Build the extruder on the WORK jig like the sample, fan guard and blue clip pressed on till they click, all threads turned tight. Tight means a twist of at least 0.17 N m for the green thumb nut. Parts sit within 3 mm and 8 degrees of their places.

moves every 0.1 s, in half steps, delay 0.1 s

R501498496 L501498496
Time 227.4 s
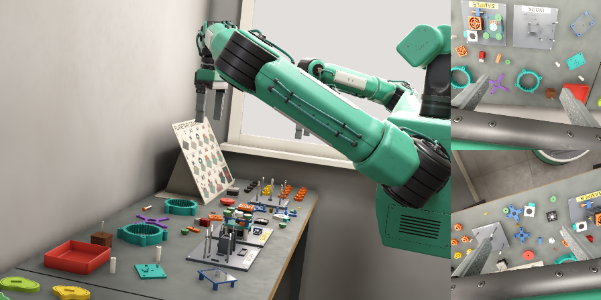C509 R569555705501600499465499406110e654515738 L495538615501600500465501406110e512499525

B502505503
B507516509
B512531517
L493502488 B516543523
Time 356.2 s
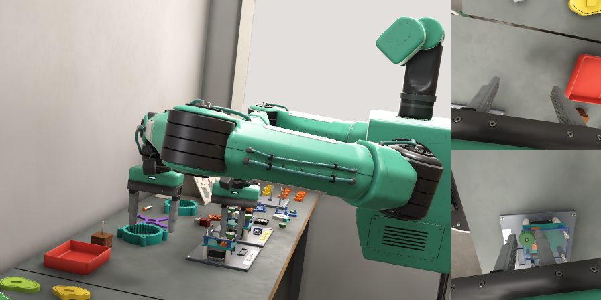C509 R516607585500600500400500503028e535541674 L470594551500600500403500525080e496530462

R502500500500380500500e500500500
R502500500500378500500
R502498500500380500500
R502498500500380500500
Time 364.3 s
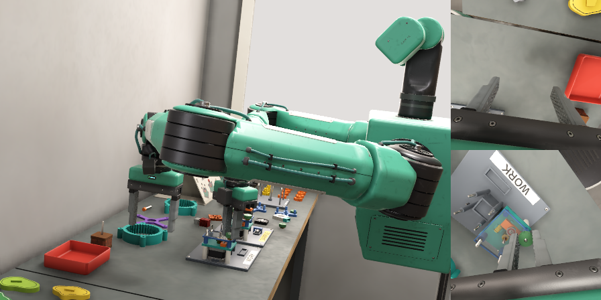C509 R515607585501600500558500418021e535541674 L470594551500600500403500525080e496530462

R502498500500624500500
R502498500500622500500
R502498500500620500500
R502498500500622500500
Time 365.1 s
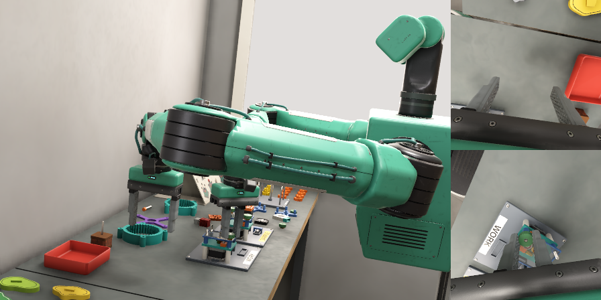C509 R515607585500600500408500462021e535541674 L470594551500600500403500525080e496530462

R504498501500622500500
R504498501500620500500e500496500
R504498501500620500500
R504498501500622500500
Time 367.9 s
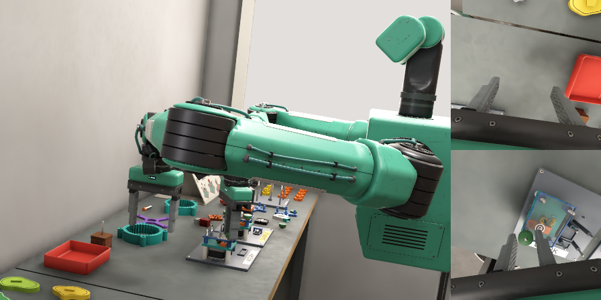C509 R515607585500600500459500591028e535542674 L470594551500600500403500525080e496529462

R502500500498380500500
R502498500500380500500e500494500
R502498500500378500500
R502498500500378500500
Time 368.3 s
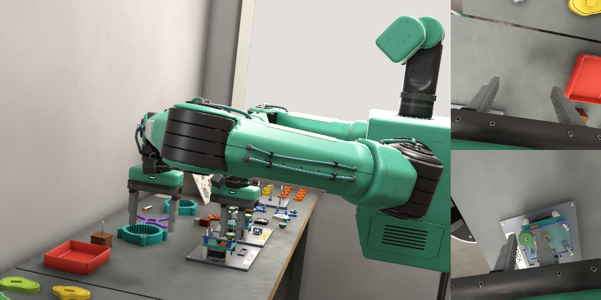C509 R515607585501600500403501525028e535542674 L470594551500600500403500525080e496530462

R502498500500378500500
R504498501500380500500e500496500
R502500500500380500500
R502498500500378500500
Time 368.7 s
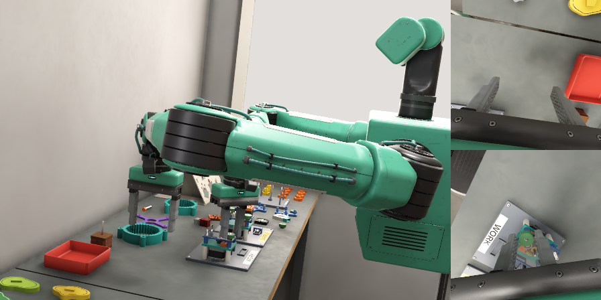C509 R515607585501600500420501440028e535541674 L470594551500600500403500525080e496530462

R502498500500378500500
R502498500500378500500e500496500
R502500500500380500500
R502498500500380500500
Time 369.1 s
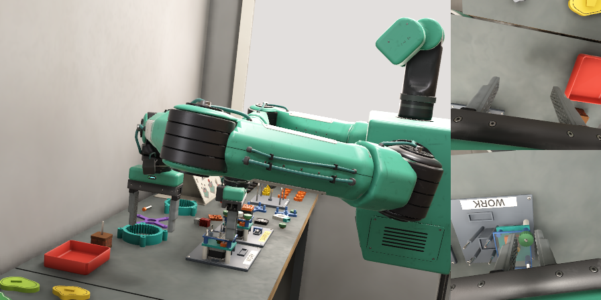C509 R515607585500600500497500400028e535541674 L470594551500600500403500525080e496530462

R502498500500378500500
R502498500500378500500e500496500
R502498500500386500489
R502498500500428500500
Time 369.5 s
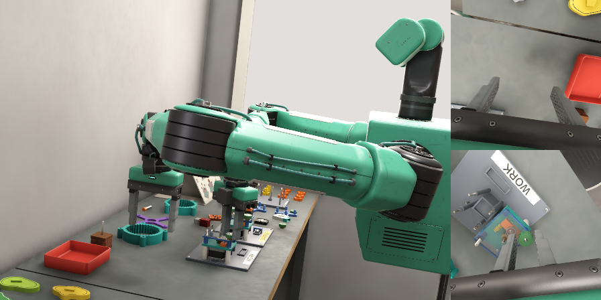C509 R515607585501600500576500435028e535541674 L470594551500600500403500525080e496530462

hold
hold
hold
R504498499500500500500
hold
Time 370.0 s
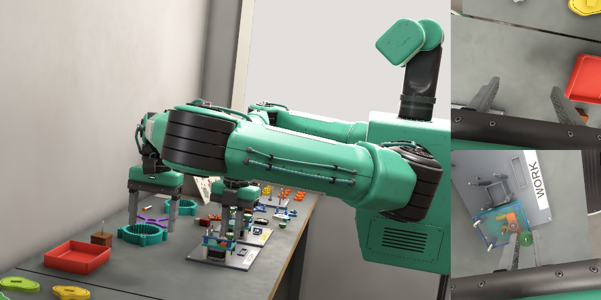C509 R515607585500600500593500462021e535541674 L470594551500600500403500525080e496530462

hold
R504498499500550500500
R504498499500600500500
R504498499500620500500
R502498500500622500500
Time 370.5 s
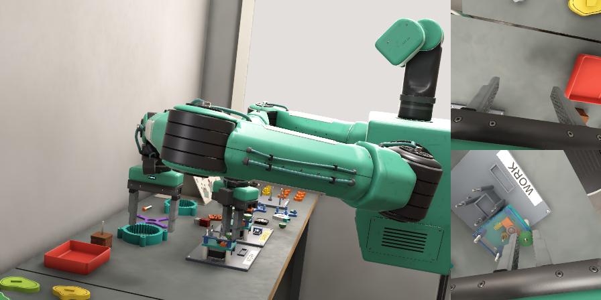C509 R515607585501600500566500425021e535541674 L470594551500600500403500525080e496530462

R502498500500622500500e500498500
R502498500500622500500
R502498500500622500500
R502498500500622500500
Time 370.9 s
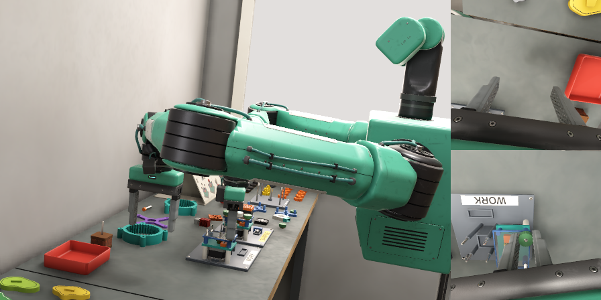C509 R515607585501600500483500402021e535541674 L470594551500600500403500525080e496530462

R502498500500622500500
R504498501500620500500
R504498501500620500500e500498500
R504498501500620500500
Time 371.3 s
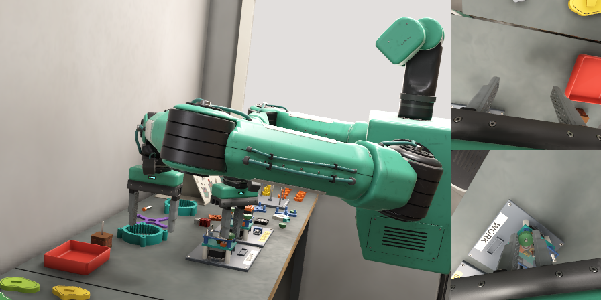C509 R515607585501600500412500452021e535542674 L470594551500600500403500525080e496530462

R504498501500622500500
R504498501500622500500
R504498501500622500500e500500500
R504498501500620500500
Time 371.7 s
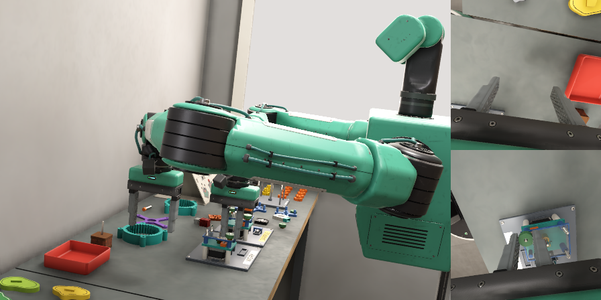C509 R515607585500600500408500538021e535542674 L470594551500600500403500525080e496529462

R504498501500622498500
R504498501500622498500
R504498501500622500500e500500500 Le499504504
R504498501500622500500
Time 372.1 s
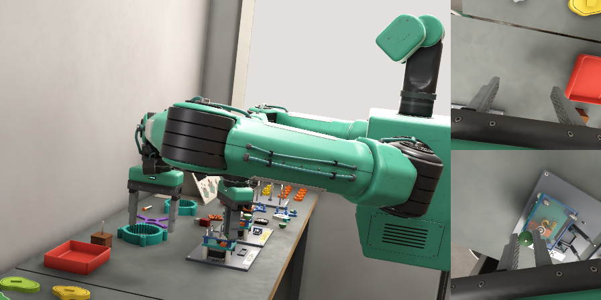C509 R515607585501600500472500596021e535543674 L470594551500600500403500525080e496529462

R506498501500622500500
R506498501500620500500
R504498501500620498500e499504498
R504498499500622498500 Le497510503
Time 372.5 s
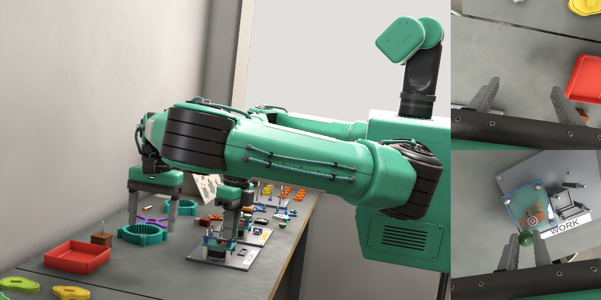C509 R515607585500600500557500582021e535543675 L470594551500600500403500525080e496529462

R504498499500622500500e499500498
R504498499500612500510
R504498499500572500507
R504498501500518500500
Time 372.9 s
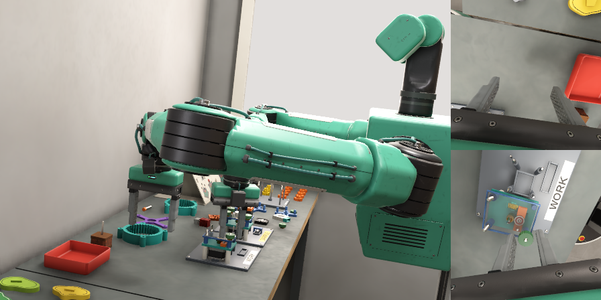C509 R515607585500600500599500512029e535543674 L470594551500600500403500525080e496530462

R502498500500454500500
R502500500500406500500
R502498500500386500500
R502498500500380500500
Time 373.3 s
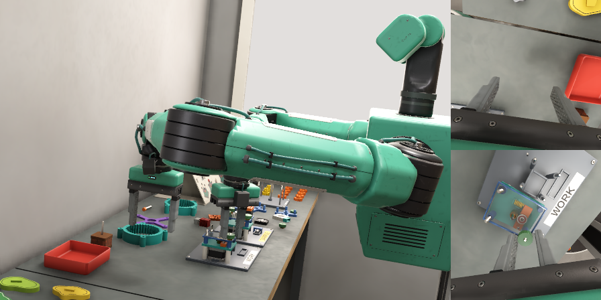C509 R515607585500600500586499551028e535543674 L470594551500600500403500525080e496530462

R502498500500380500500e500494500 Le499504504
R502500500500380500500
R502498500500380500500
R502496500500380500500
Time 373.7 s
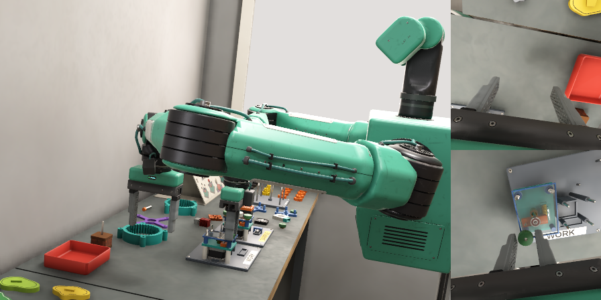C509 R515607585501600500515500599028e535542674 L470594551500600500403500525080e496530462

R502498500500380500500
R502500500498380500500e501496502
R502500500498380500500
R502498500500380500500
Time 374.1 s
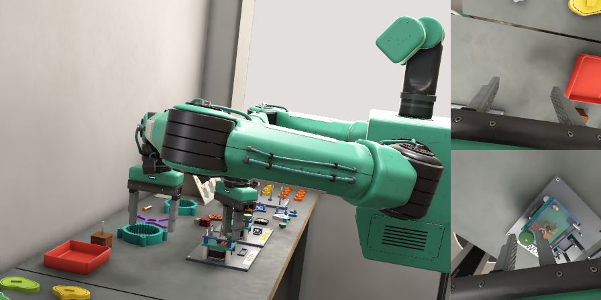C509 R515607585501600500433501574028e535542674 L470594551500600500403500525080e496530462

R502498500500380500500
R502498500500380500500
R502498500500380500500e501496504
R502498500500378500500
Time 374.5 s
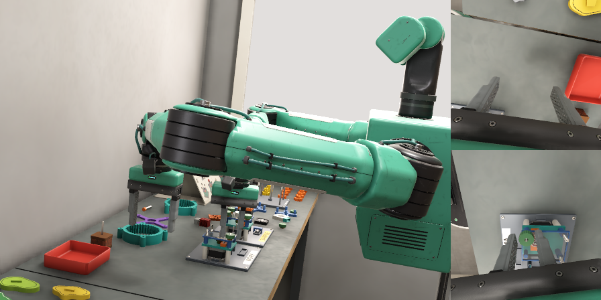C509 R515607585501600500400501495028e535542674 L470594551500600500403500525080e496530462

R502498500500380500500
R502500500498388500485
R502500500498430500500
R502498500500474500500
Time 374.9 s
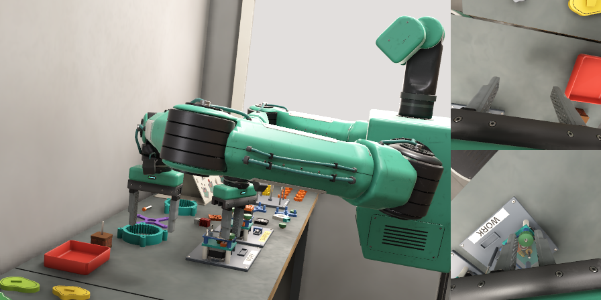C509 R515607585501600500436500423021e535542674 L470594551500600500403500525080e496530462

hold
R502498500500508500500
R502498500500548500500
R502498500500590500490e500498500
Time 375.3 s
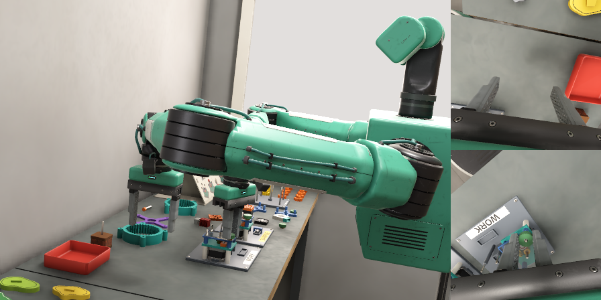C509 R515607585501600500435500424021e535542674 L470594551500600500403500525080e496530462

R503498503502610500500
R503498503502614500500
R503498503500616500500
R503498503500616500500e501500502
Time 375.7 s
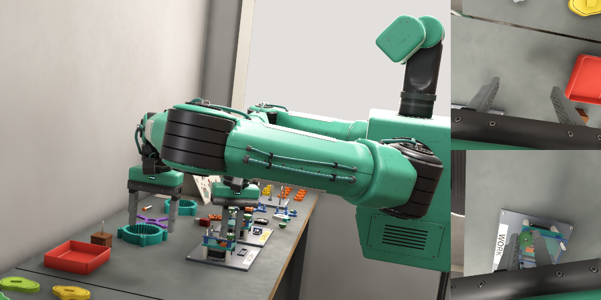C509 R515607585500600500400500495021e535542674 L470594551500600500403500525080e496530462

R504498501500616500500
R504498501500616500500
R504498501500616500500
R506498501500614500500
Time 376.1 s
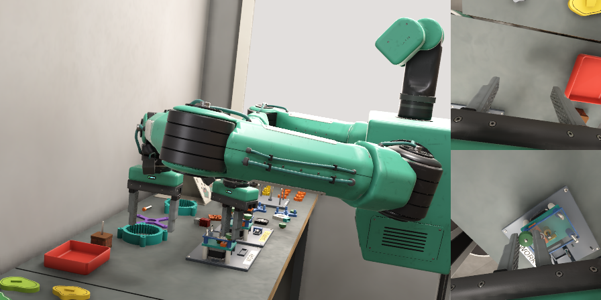C509 R515607585500600500431500572021e535542674 L470594551500600500403500525080e496530462

R506498501500614500500e500500500
R506498501500616498500
R506498501500616498500
R506498501500614498500
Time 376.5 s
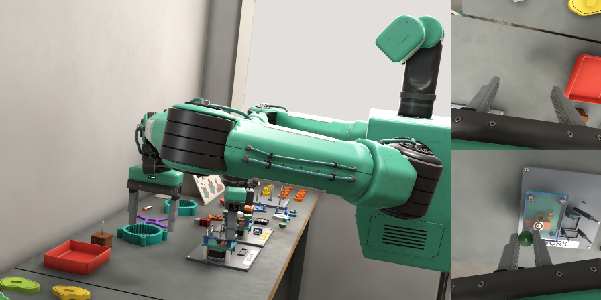C509 R515607585500600500509500600021e535542674 L470594551500600500403500525080e496530462

R506498501500598498500
R506498499500582500500e500500500
R504498499500564500500
R504498499500548498500
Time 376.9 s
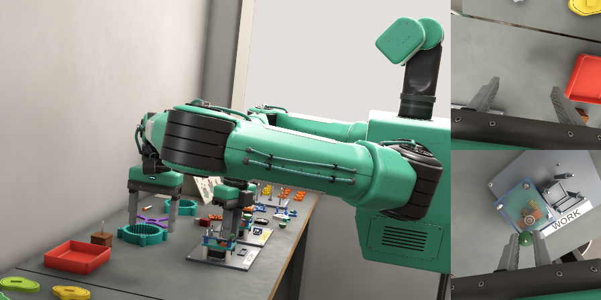C509 R515607585500600500569500572021e535543674 L470594551500600500403500525080e496530462

R504498499500534498500
R504498499500524500500
hold
R504498501498504500500
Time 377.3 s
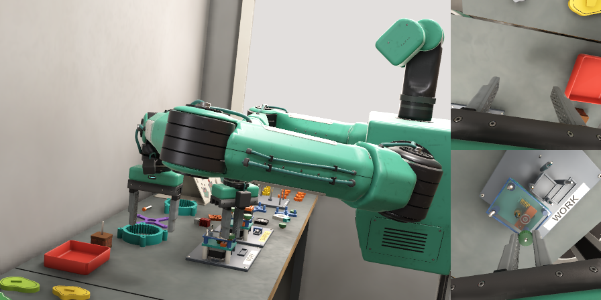C509 R515607585500600500583500555020e535543674 L470594551500600500403500525080e496531462

hold
hold
R504498501500528500500
R504498501500554500500
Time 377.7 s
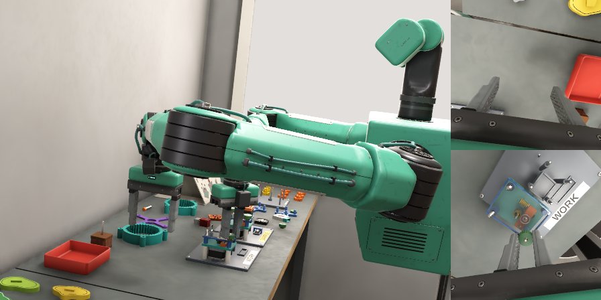C509 R515607585501600500585500553020e535543675 L470594551500600500403500525080e496531462

R503498503500554500500
R503498503500544500500
R503498503502532500500
R503498503502524499500
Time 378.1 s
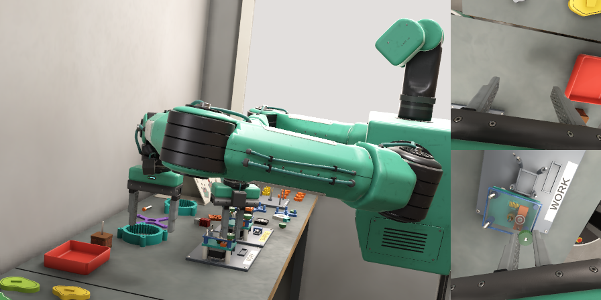C509 R515607585500600500598500521020e535544675 L470594551500600500403500525080e496531462

R503498503500514498500
hold
hold
R503498503500502500510
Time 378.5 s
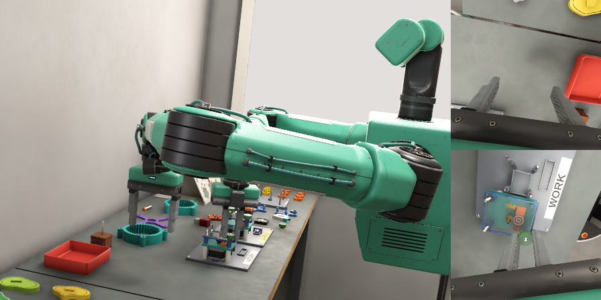C509 R515607585501600500599500514020e535544674 L470594551500600500403500525080e496531462

R503498503500502500506
hold
hold
R501484502
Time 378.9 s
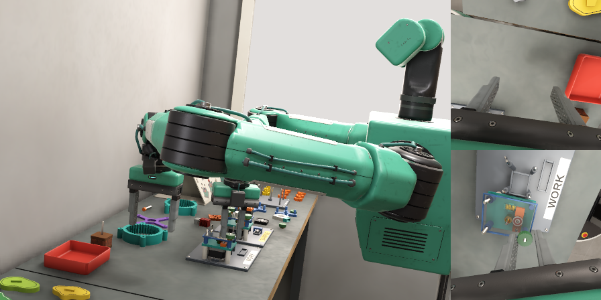C509 R516607585501600500599499513026e535544675 L470594551500600500403500525080e496531462

R505460505500498500500
R516446528500484500510
R532450565500462500500
R545464597500444500500
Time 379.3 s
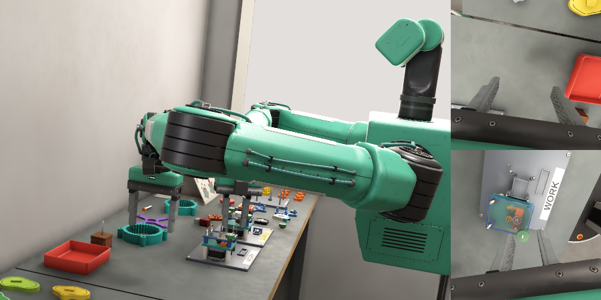C509 R517599589501600500598500521036e537540677 L470594551500600500403500525080e496531462

R552484613500436500500e590494597
R554496619500432500500
R554500619500430500500
R555500617500428500500
